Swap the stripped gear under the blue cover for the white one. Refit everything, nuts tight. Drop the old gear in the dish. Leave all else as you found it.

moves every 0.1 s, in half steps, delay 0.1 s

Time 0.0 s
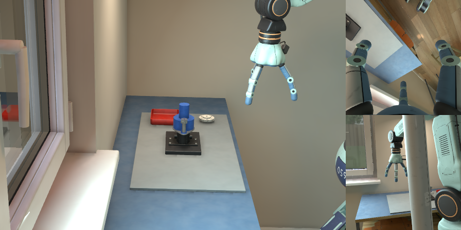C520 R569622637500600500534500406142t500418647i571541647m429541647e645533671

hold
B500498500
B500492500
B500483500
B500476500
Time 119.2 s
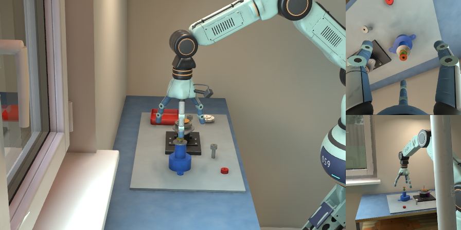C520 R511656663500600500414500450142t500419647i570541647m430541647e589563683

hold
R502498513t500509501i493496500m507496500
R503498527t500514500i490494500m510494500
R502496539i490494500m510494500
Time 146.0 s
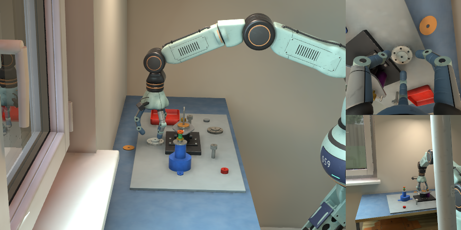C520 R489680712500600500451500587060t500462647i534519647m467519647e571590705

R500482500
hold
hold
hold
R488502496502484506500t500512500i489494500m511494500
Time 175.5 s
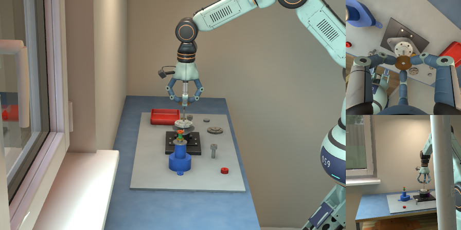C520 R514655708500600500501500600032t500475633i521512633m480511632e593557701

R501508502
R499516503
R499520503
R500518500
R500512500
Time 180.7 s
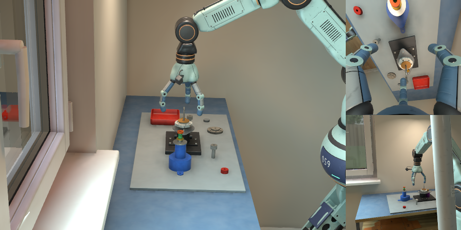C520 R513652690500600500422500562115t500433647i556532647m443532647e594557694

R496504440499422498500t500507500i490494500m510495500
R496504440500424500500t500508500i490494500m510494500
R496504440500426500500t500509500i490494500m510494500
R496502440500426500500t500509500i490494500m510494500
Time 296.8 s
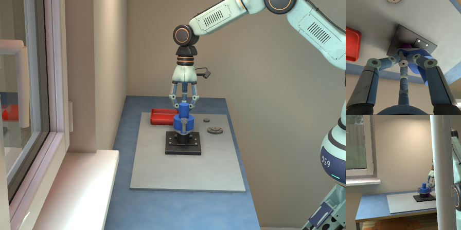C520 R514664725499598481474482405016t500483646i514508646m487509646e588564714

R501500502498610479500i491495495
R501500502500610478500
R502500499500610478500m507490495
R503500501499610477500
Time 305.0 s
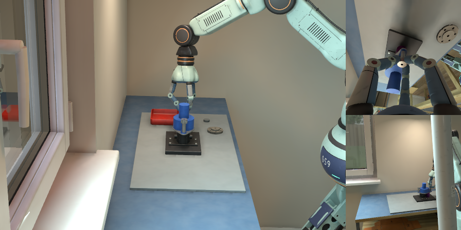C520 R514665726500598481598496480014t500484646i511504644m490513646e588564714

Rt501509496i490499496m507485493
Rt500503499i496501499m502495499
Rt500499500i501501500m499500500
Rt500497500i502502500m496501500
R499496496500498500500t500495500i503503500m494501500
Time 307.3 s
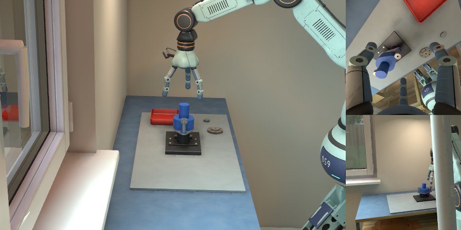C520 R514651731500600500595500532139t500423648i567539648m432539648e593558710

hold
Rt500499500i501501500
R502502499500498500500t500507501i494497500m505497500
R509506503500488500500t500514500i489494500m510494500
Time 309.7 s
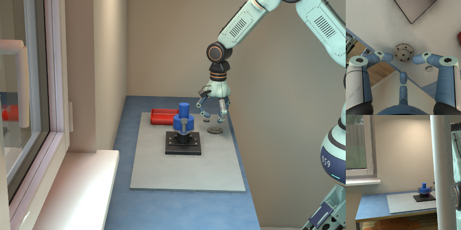C520 R544680743500600500469500595045t500468636i525515632m474515632e597555716

R500500500t500500499
R500504500
R500518500
R500532500
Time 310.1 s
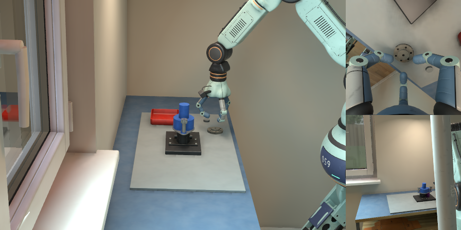C520 R544682743500600500469500595046t500469633i526515632m474516632e597555716

R500542500
R500542500
R500532500
R500522500t500504499i496498500m504497500
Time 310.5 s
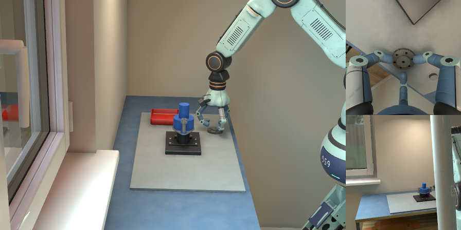C520 R544690743501600500469500595046t500469633i526515632m474516632e593560718

hold
Rt500504499i496498500m504497500
R500502500500498500500t500505500i496498500m504498500
Ri496498500m504498500
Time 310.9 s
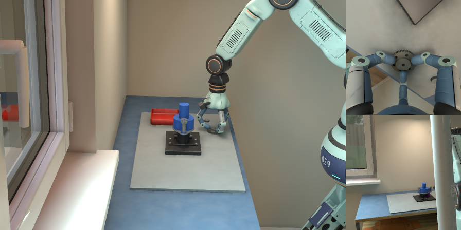C520 R544691743500600500468500595035t500474632i522513632m478512632e592561718

Rt500504500i496498500m504498500
Ri497498501m504498501
Rt500503501i497497501m504498501
Rt500503500i499499500m499500500
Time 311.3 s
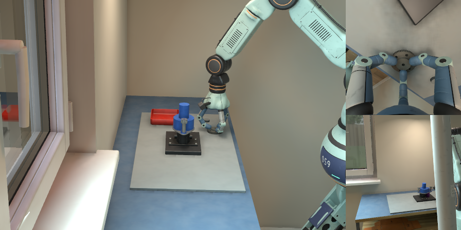C520 R544691743500600500468500595028t500478632i519511632m482511633e592561718

R500502500t500504500i501500500
Rt500502498i495497497m505497497
Rm507496497
hold
Rt500502499
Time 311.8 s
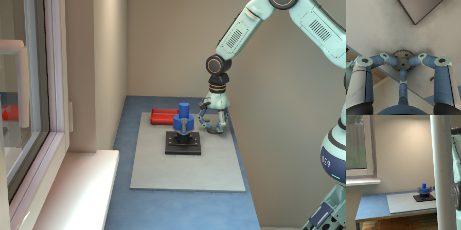C520 R544691743500600500468500595026t500479632i518510632m482510632e592561718

R500500500m505498498
R500496500
R500490500
R500480500t500503498i494497497
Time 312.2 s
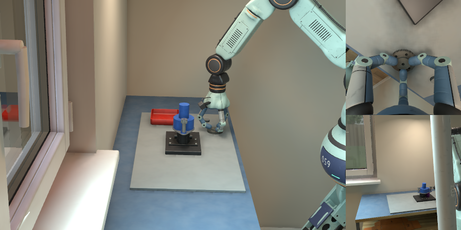C520 R544690743500600500468500595025t500478632i518510632m483510632e592560718

R498472501
R492466506t500504498i493496497m506497497
R479462512t500505497i493496496m507496496
R458466523
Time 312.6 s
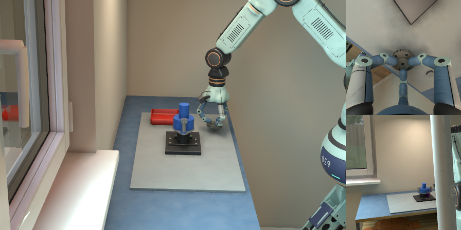C520 R543684744500600500468500595025t500478632i517510633m483510632e594558717

R438476534t500506497i491495495m509495495
R427486541
R421490543t500507496i490494493m510495493
R419492544
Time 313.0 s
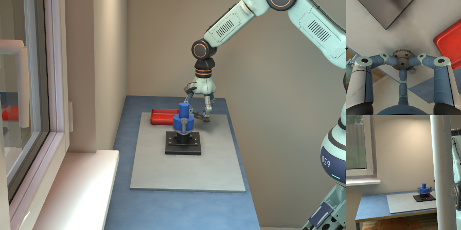C520 R527679753501600500468501595025t500478632i517511633m483510633e589565722

R420494546501500502500t500508495i489493492m512494492
R420494546
R420496546t500509494i488492491m513493491
R425496542
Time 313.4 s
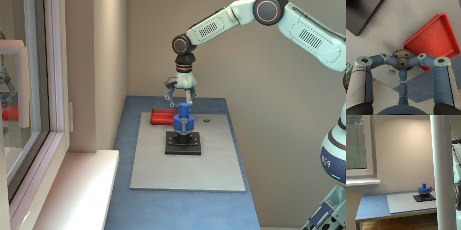C520 R512678761501600500468500595025t500478632i517511633m483510633e583575727

R433496537
R448496527
R464496519
R481498510
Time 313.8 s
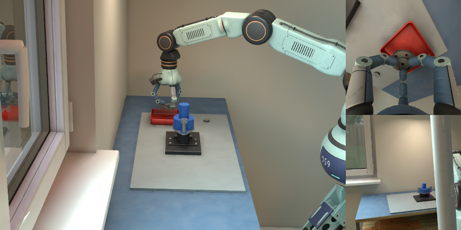C520 R499677768501600500468500595025t500479632i517511633m483510633e576593733

hold
Rt500510495i487491491m514493491
R500498500
hold
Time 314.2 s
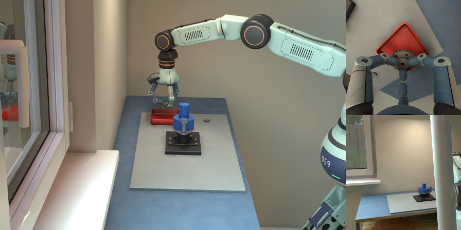C520 R498677769500600500468500595025t500479632i517511633m483510633e575597734

hold
R498522501
R496544501
R496548501
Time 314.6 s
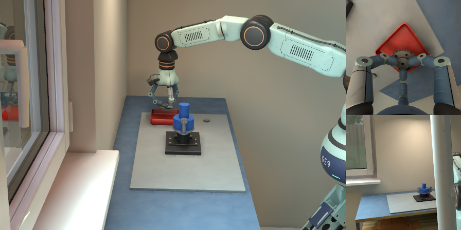C520 R498680769500600500468500595025t500479633i517511633m483510633e575598734

R497538499
R500528500
R502518499t500507496i490493493m510494493
R500508500t500503499i496497498m504498498
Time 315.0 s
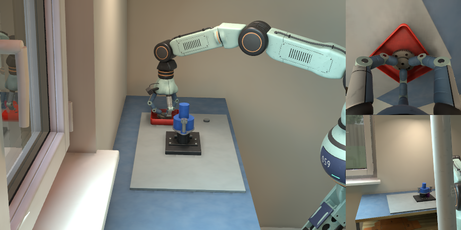C520 R497688769500600500468500595025t500479633i517511633m483510633e574603735

Rt500499500i501501500m499501500
R500500500t500497500i503502500m497502500
Rt500494500i505503500m495503500
Ri505503500m494504500
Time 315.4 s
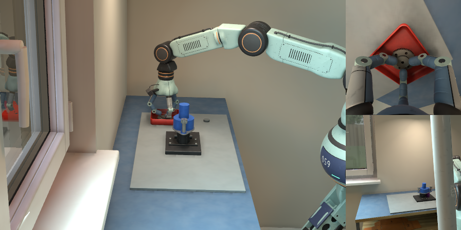C520 R497688769500600500468500595031t500475633i520512633m481511633e574603735

Rt500497500
Rm498501500
R500490500t500498500i503501500m497501500
R500462500
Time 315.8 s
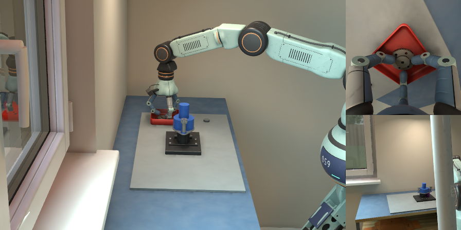C520 R497688769500600500468500595039t500472633i523514633m476514633e574603735

R501432502t500495501i507503503m494504503
R507406500t500492508i515509514m485509514
R516396499t500482514i515509513m485509513
R531394499i511507508m489506508
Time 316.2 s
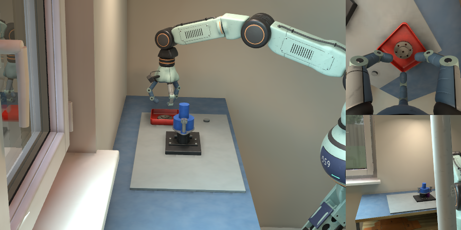C520 R498672769500600500468500595060t500465638i534520642m466520642e575596734

R546400501i504502502
R556406501
R559418499
R550434500
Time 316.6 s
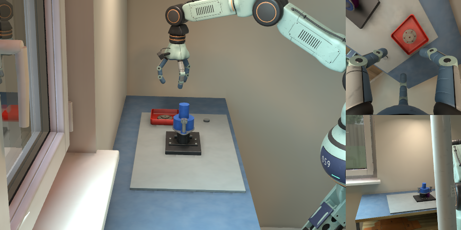C520 R510649769499600500468499595079t500452647i541524646m459523646e586572730

R535454498
R519478500
hold
R498500501
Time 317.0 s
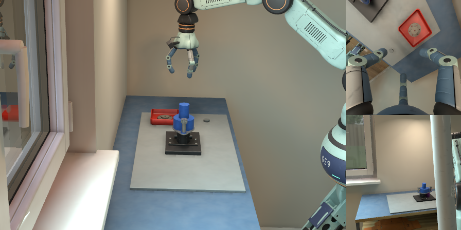C520 R515643769500600500468500595079t500452647i541524646m459523646e590566728

hold
hold
hold
hold
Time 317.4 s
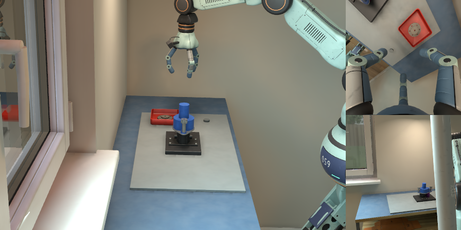C520 R515643769500600500468500595079t500452647i541524646m459523646e590566729

hold
hold
hold
hold
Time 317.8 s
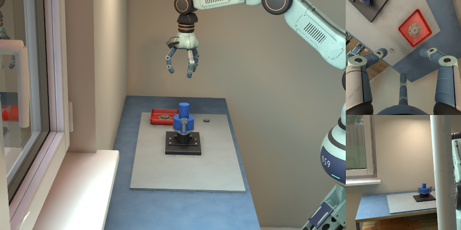C520 R515643769500600500468500595079t500452647i541524646m459523646e590567729

hold
